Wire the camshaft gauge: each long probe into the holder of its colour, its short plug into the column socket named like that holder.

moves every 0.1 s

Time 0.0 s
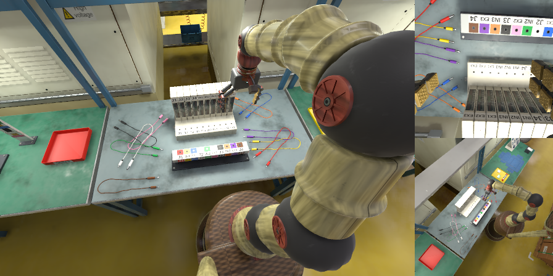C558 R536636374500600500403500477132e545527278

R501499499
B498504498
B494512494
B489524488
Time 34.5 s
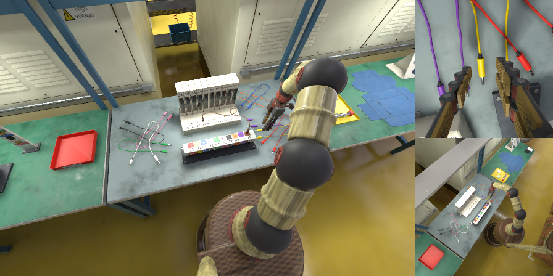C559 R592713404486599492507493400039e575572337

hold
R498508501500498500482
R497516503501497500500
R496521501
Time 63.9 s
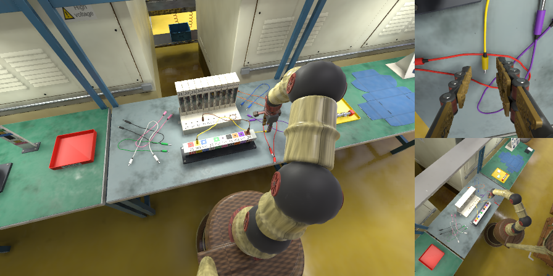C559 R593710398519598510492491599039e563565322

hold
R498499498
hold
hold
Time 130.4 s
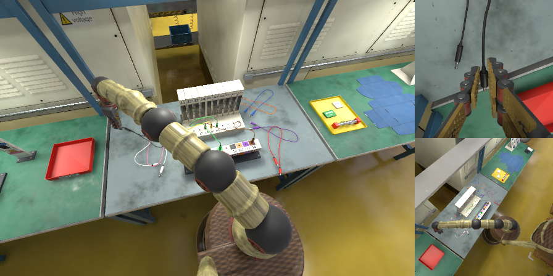C559 R377697390483598494489492401012e468607327

R509432497501484493500
R511433495502484493500
R515435494502484493500
R520436492503484493500
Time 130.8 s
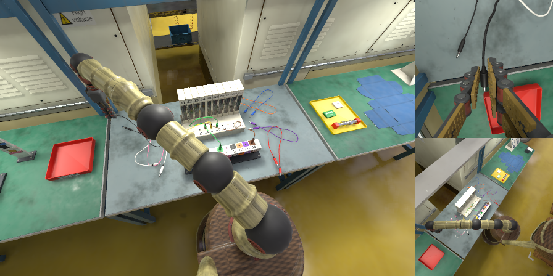C559 R381667390494600494513495401012e467602326

R526437490503484492500
R530437488504485492500
R531438488504485491500
R531438488505485491500
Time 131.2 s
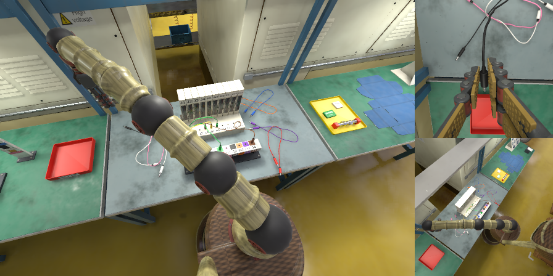C558 R391643387506600500534498406012e469588322

R531441488506485491500
R531440488507485491500
R531439489507485491500
R531439490507485492500
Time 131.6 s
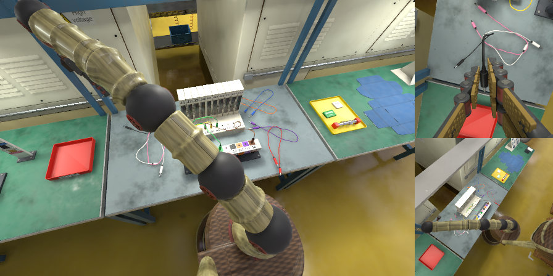C558 R402619383516598511553501415012e474572314

R531441490508485492500
R529444490509485491500
R527448491509486491500
R523455492509486492500
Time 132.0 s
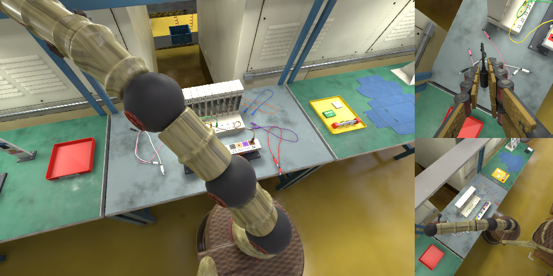C558 R412598380522594526569504428012e481557304

R520461494509486492500
R519464495510486493500
R518466495510486494500
R521468493510486494500
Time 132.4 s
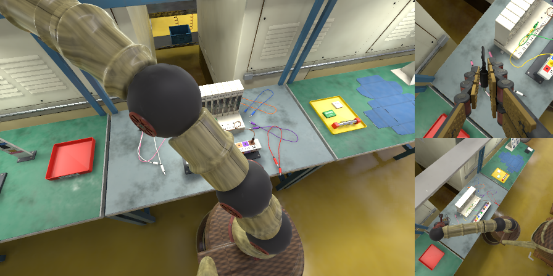C558 R419585378524587543582506444012e490546295

R525472492509486494500
R529478492509487495500
R532482492508487496500
R534487494508488496500
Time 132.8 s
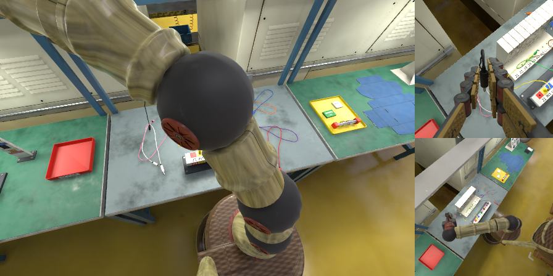C558 R430577376520579558592505461012e505535284

R534489497508488496500
R532492506507488497500
R529494513507489497500
R525497510507489497500
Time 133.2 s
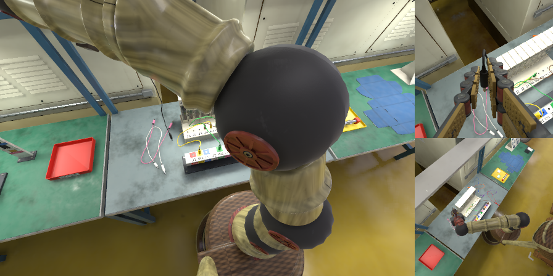C558 R441575379514573567597505475012e520528276

R520500498508488497500
R511500480508488498500
R502500469508488498500
R488500470507488499500
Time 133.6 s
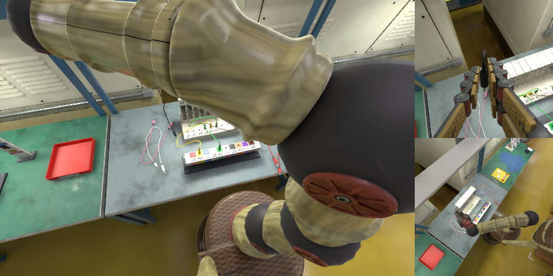C558 R445575372503563578600503494012e532525267

R476502477506488499500
R469502486506488499500
R466502490507488499500
R467499491508487500500
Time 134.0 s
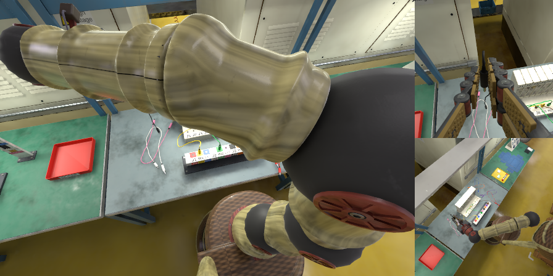C558 R432577366490555583599501511012e533526265

R469494490508487501500
R474484491508486501500
R480475493508486501500
R489467496507486502500
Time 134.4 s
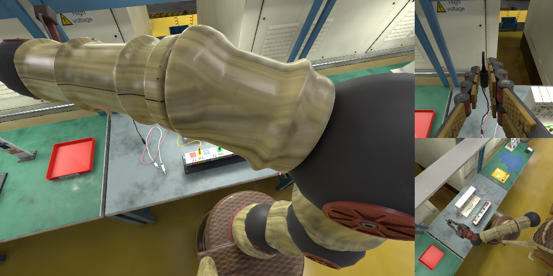C558 R421571364474546585596499529012e534526264

R496463498507487503500
R500463499507487503500
R502468499507489503500
R501475499505491503500
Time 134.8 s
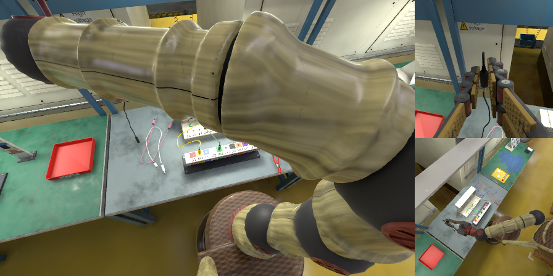C558 R420558364458537583589500545012e542525261

R501482499504494502500
R501490499502497501500
hold
hold
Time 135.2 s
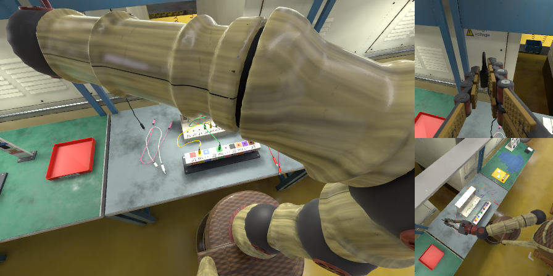C558 R419555364455535582587500549012e544525260

hold
hold
hold
hold
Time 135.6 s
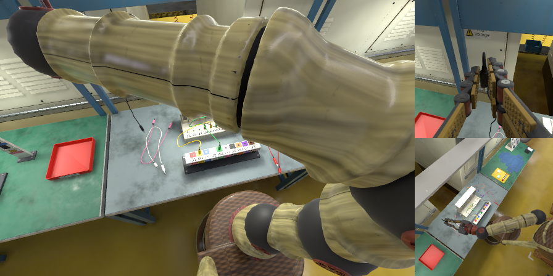C558 R420555364455535582587500548012e545525259

hold
hold
hold
hold
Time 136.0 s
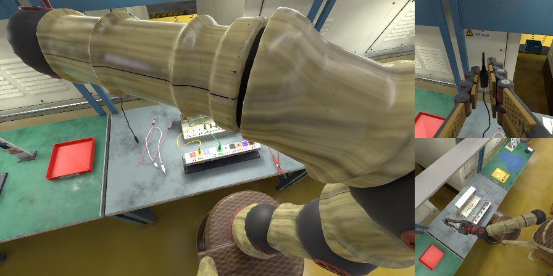C558 R420555364455535582588500548012e545525259

hold
hold
hold
hold
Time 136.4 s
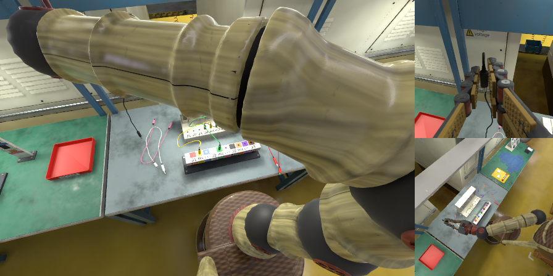C558 R420555364455535582588500548012e545525259

hold
hold
hold
hold
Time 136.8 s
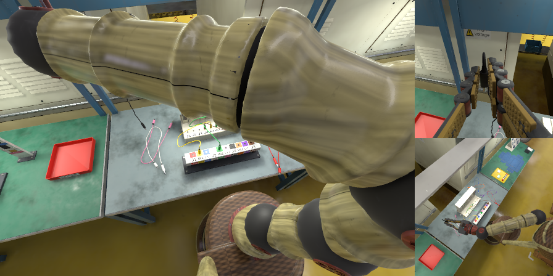C558 R420555364455535582588500548012e545525259

hold
hold
hold
hold
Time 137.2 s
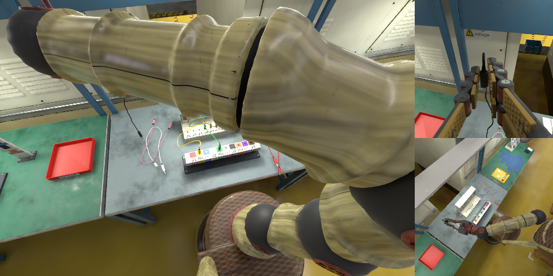C558 R420555364455535582588500548012e545525259

hold
hold
hold
hold
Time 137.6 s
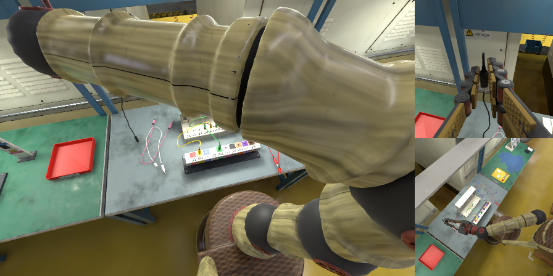C558 R420555364455535582588500548012e545525259

hold
hold
hold
hold
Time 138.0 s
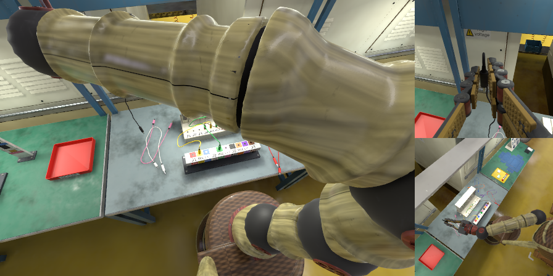C558 R420555364455535582588500548012e545525259

hold
hold
hold
hold
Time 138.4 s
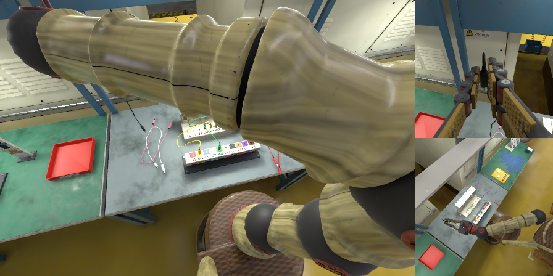C558 R420555364455535582588500548012e545525259

hold
hold
hold
hold
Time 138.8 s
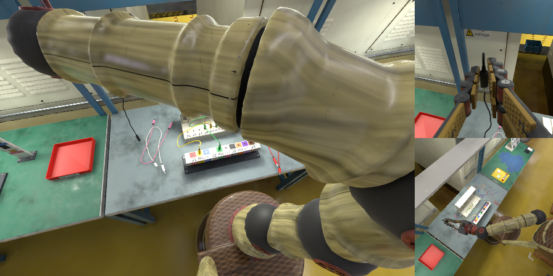C558 R420555364455535582588500548012e545525259

hold
hold
hold
hold
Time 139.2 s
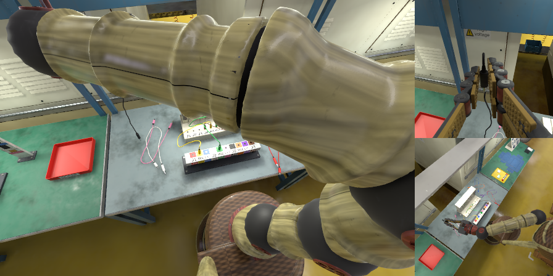C558 R420555364455535582588500548012e545525259

hold
hold
hold
hold
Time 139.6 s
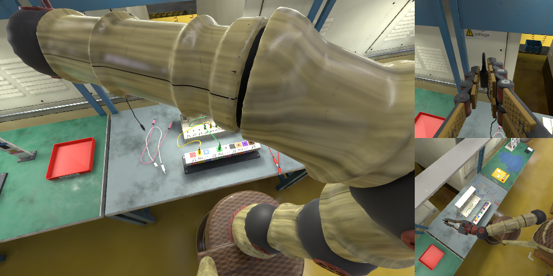C558 R420555364455535582588500548012e545525259

hold
hold
hold
hold
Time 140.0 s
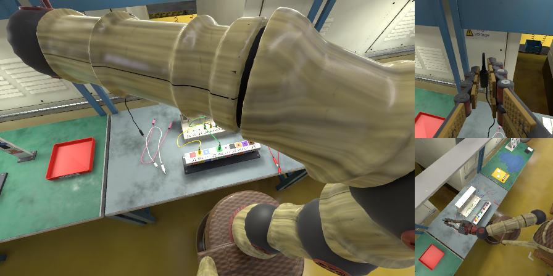C558 R420555364455535582588500548012e545525259

hold
hold
hold
hold
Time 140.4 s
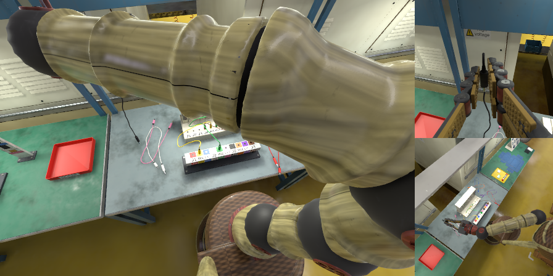C558 R420555364455535582588500548012e545525259

hold
hold
hold
hold
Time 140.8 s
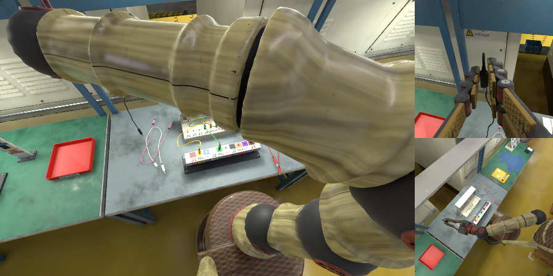C558 R420555364455535582588500548012e545525259

hold
hold
hold
hold
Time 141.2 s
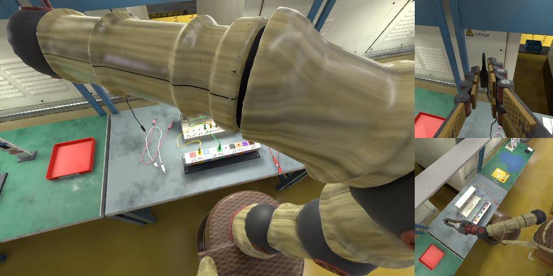C558 R420555364455535582588500548012e545525259

hold
hold
hold
hold
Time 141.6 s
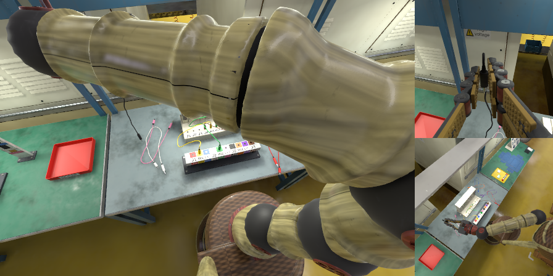C558 R420555364455535582588500548012e545525259

hold
hold
hold
hold
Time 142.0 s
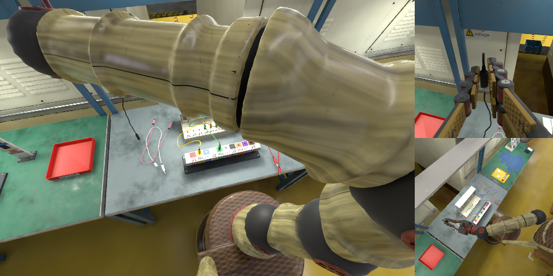C558 R420555364455535582588500548012e545525259

hold
hold
hold
hold
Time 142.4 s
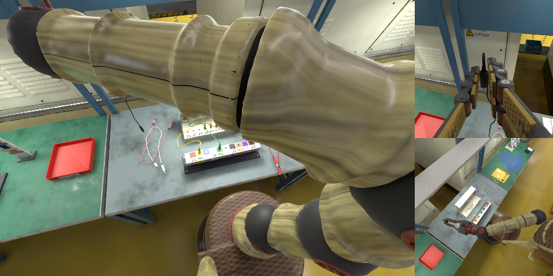C558 R420555364455535582588500548012e545525259

hold
hold
hold
hold
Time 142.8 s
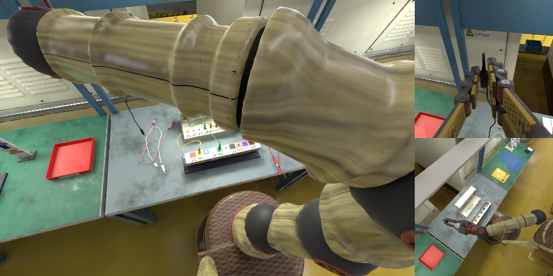C558 R420555364455535582588500548012e545525259

hold
hold
hold
hold
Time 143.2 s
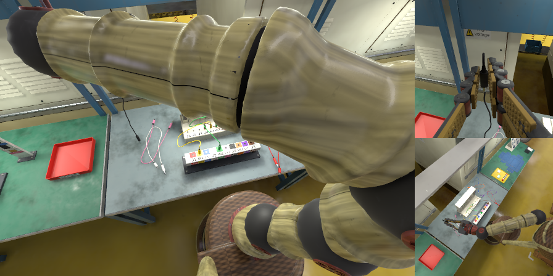C558 R420555364455535582588500548012e545525259

hold
hold
hold
hold
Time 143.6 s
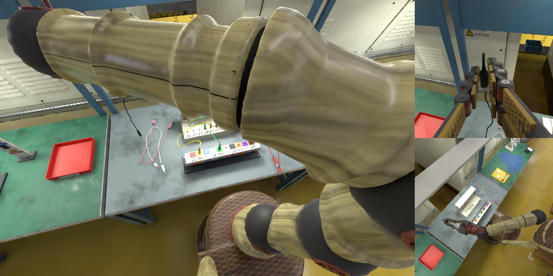C558 R420555364455535582588500548012e545525259

hold
hold
hold
hold
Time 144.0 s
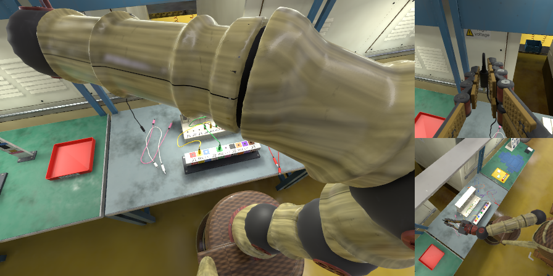C558 R420555364455535582588500548012e545525259

hold
hold
hold
hold
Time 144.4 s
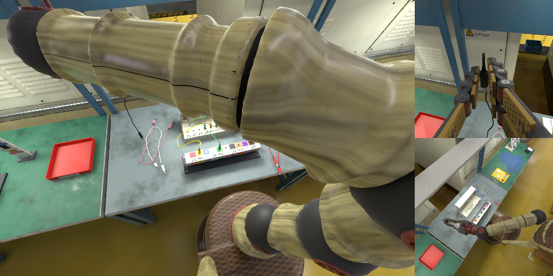C558 R420555364455535582588500548012e545525259

hold
hold
hold
hold
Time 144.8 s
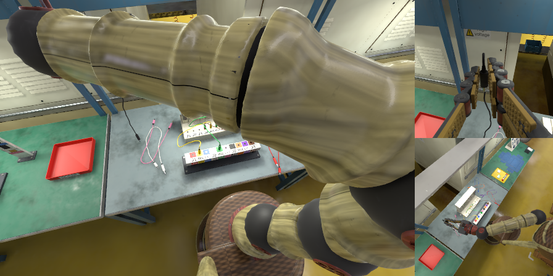C558 R420555364455535582588500548012e545525259

hold
hold
hold
hold
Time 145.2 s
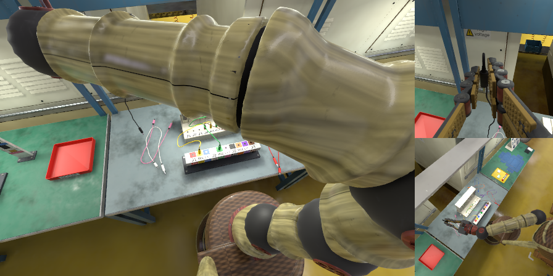C558 R420555364455535582588500548012e545525259

hold
hold
hold
hold
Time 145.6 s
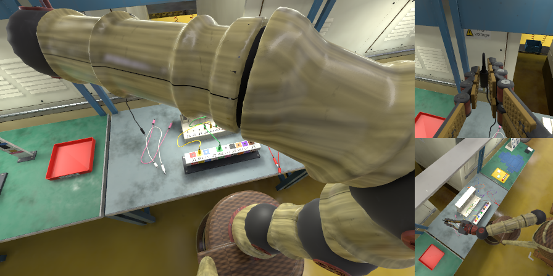C558 R420555364455535582588500548012e545525259

hold
hold
hold
hold
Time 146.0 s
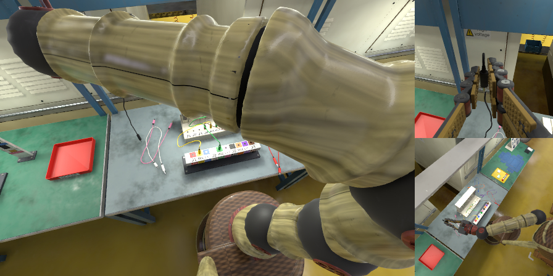C558 R420555364455535582588500548012e545525259

hold
hold
hold
hold
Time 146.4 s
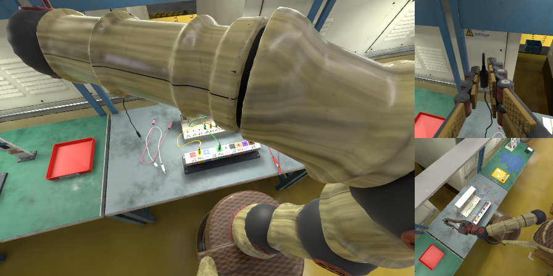C558 R420555364455535582588500548012e545525259

hold
hold
hold
hold
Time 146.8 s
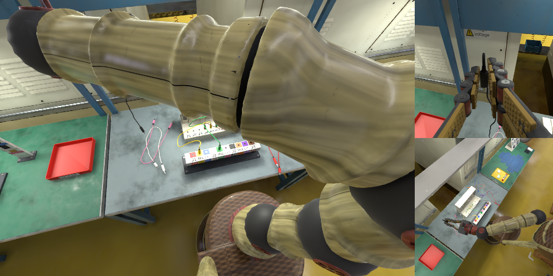C558 R420555364455535582588500548012e545525259

hold
hold
hold
hold
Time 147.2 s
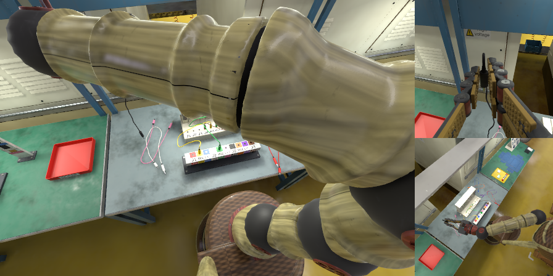C558 R420555364455535582588500548012e545525259

hold
hold
hold
hold
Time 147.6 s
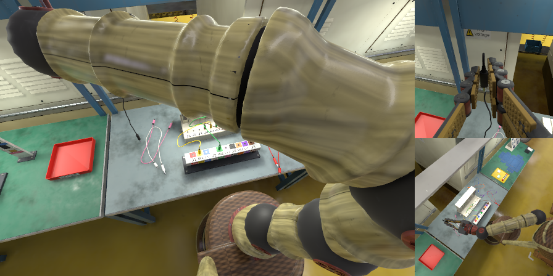C558 R420555364455535582588500548012e545525259

hold
hold
hold
hold
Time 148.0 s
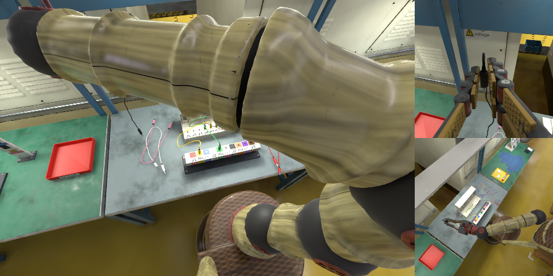C558 R420555364455535582588500548012e545525259

hold
hold
hold
hold
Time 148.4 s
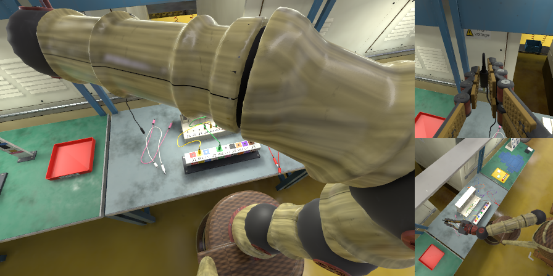C558 R420555364455535582588500548012e545525259

hold
hold
hold
hold
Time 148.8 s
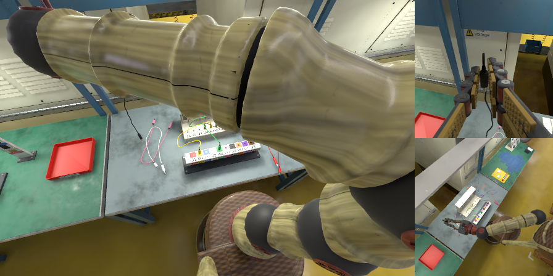C558 R420555364455535582588500548012e545525259

hold
hold
hold
hold
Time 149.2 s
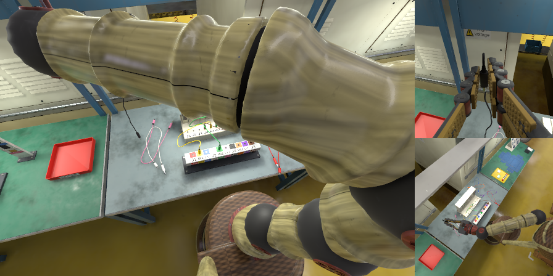C558 R420555364455535582588500548012e545525259

R491500500499498500500e489503506
R479502501497497499500e480503510
R468504502494496497500e470502515
R463503502493495496500
